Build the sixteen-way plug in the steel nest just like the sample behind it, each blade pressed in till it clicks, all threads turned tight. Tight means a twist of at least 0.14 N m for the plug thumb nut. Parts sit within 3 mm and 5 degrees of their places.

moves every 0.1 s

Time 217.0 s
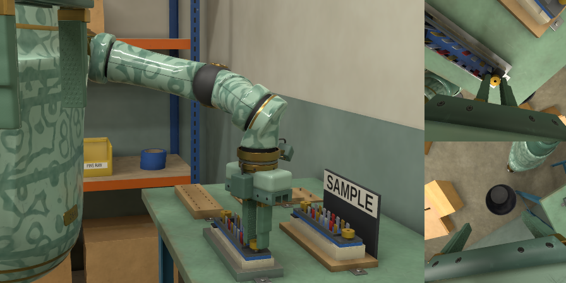C511 R468514355501600499515501599110e397451370 L519584464500600500563500422021e502524534

L500500500499519500500
L500500500500517500500
L500500500500517499500
L500500500500520499500
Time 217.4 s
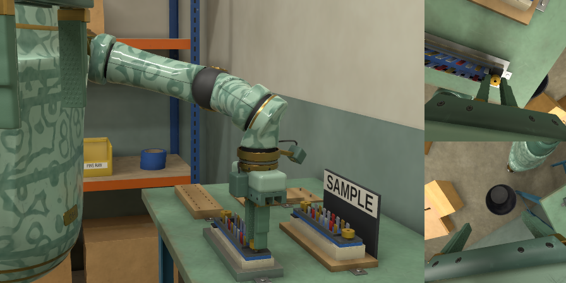C511 R468514355501600499515501599110e397451370 L519584464500600500537500407021e501525534

L500500500500532500500
L500500499499545500500
L500500499499551500500
L500500499500552499500
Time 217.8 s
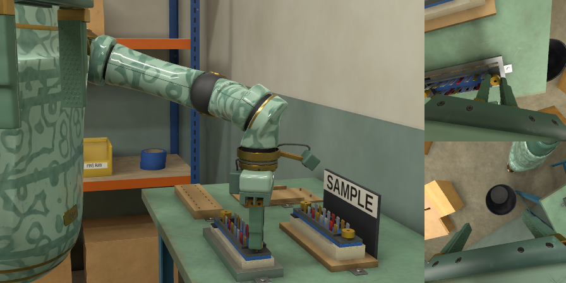C511 R468514355501600499515501599110e397451370 L519584464500600500474500404021e500528534

L500500499499552499500
L500500499499553500500
L500500500500553500500
L500500500500550500500
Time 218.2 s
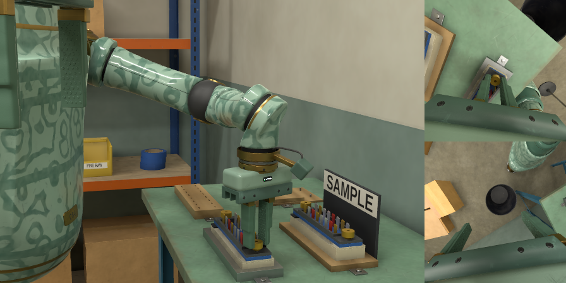C511 R468514355501600499515501599110e397451370 L519584463500600500413500451021e499532534

L500500500499538500500
L500500500499525500500
L500500500500518500500
L500500500500517500500
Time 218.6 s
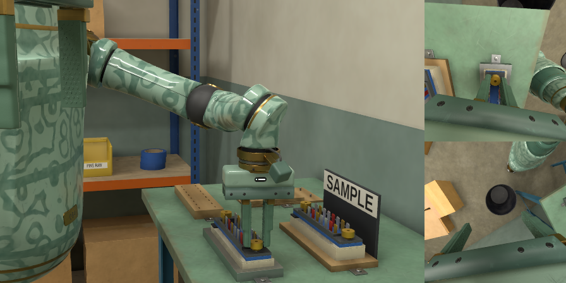C511 R468514355501600499515501599110e397451370 L519584463500600500400500494021e498534533

L500500500500517500500
L500500500500516500510
L500500500500510500508
L499499500500499500500
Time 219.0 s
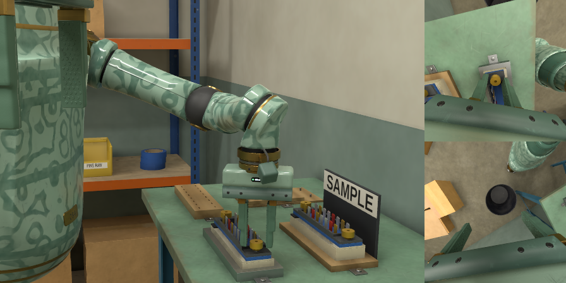C511 R468514354501600499515501599110e397451370 L519584463500600500401500516030e498535533

L499492500500476500500
L500486500500453500500
L500489501500444500500
L499496501500444500500
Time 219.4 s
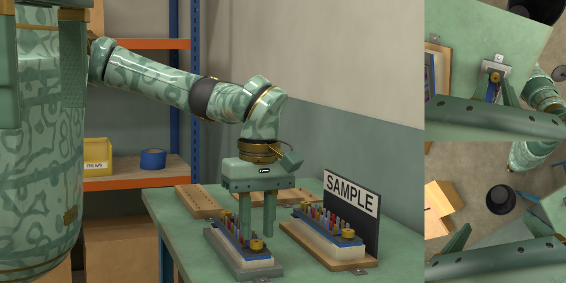C511 R468514354501600499515501599110e397451370 L519580463500600500409500459029e500530534

L499499500500445500500
L500500500500445501500
L500499500500445501500
L500499500500444500500
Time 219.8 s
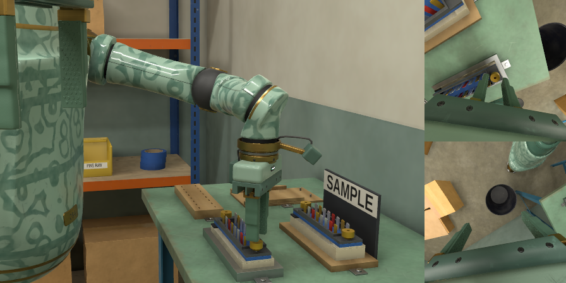C511 R468514354501600499515501599110e397451370 L519580463500600500460499408029e501525534

L499499500500445500500
L499500501500445500500
L500500501501445501500
L500499500500445501500
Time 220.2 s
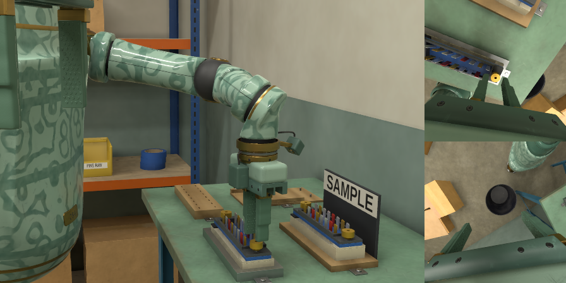C511 R468514355501600499515501599110e397451370 L519580463500600500550500414029e502520535

L499499500500445500500
L499499501501445500500
L500499500500445500500
L500500500500445500500
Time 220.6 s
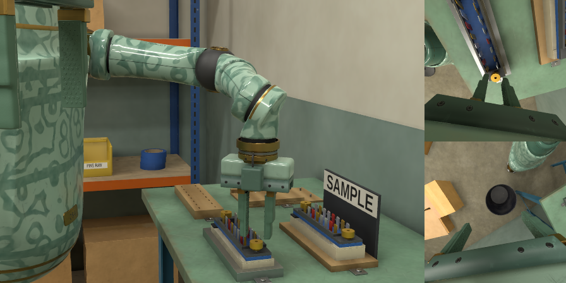C511 R468514355501600499515501599110e397451370 L519580463501600500598499480029e503514534

L500500500500445501500
L500500500500447501500
L499506500500456500500
L499511500500468500500
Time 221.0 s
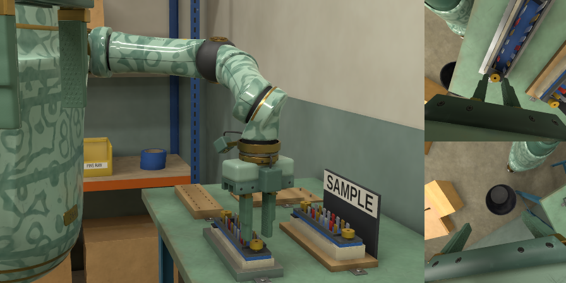C511 R468514355501600499515501599110e397451370 L519582463500600500584500554029e503510533

L499508501500483500500
L500503501
hold
hold
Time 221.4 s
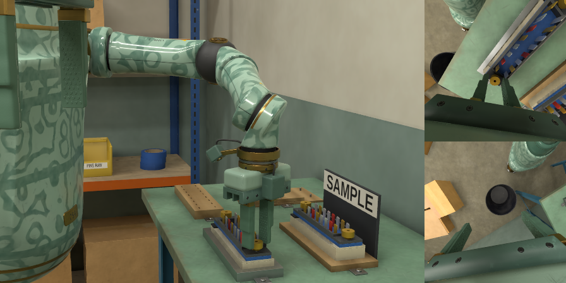C511 R468514355501600499515501599110e397451370 L519584464500600500575500566029e503511533

L499499500500500500471
hold
hold
hold
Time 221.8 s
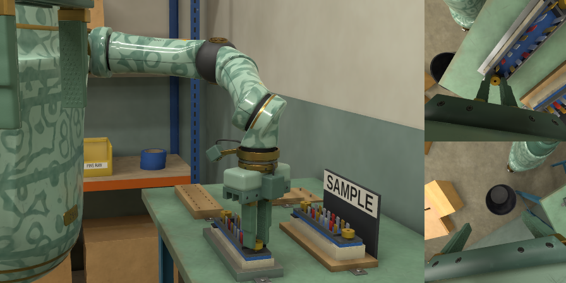C511 R468514354501600499515501599110e397451370 L519584463500600500575500566021e503511533

L500499500500505500500
L500499500500525500500
L500499500499547500500
L500499500499557500500
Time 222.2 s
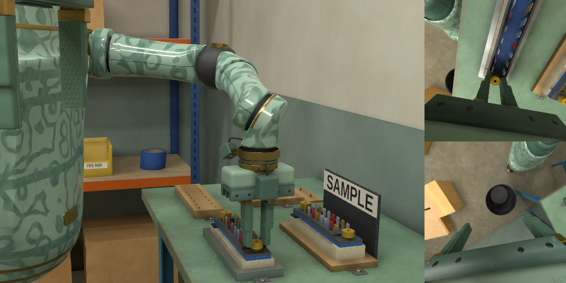C511 R468514354501600499515501599110e397451370 L519584463500600500594500534021e503513533

L499499500500559500500
L499499500500559500500
L500499500500559500500
L500499500499559499500
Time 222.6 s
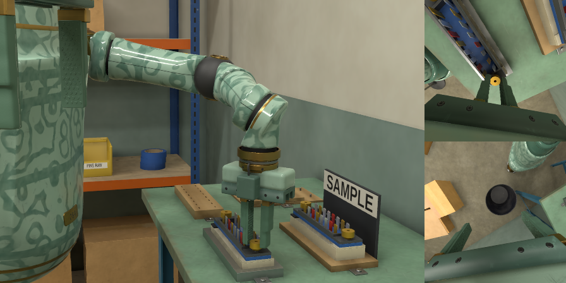C511 R468514354501600499515501599110e397451370 L519584463500600500579500439021e503519534

L499499500499559499500
L500499500500558499500
L500500500500559500500
L500499500500559500500e498508500
